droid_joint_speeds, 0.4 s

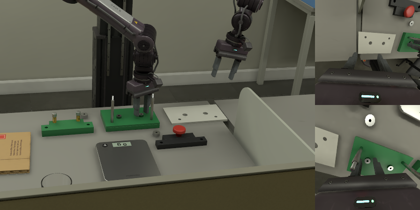R joints 66 4 -118 74 -55 -16 -44, 378 13 44, 1 0 -100, 42 -91 0, 33. L joints 84 75 -120 110 -50 -3 -60, 358 314 162, 0 -21 -98, 0 -98 21, 60. Torso joints 870. Base. Camera 1964 -408 917, -85 26 -46, 26 96 7

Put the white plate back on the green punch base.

[0.21, 0.09, 0.35, 0.44, -0.36, -0.01, 0.52, 0.46, -0.05, -0.03, -0.01, -0.04, 0.05, 0.00, -0.02, 0.46, -0.001, 0.000, 0.000, 0.000]
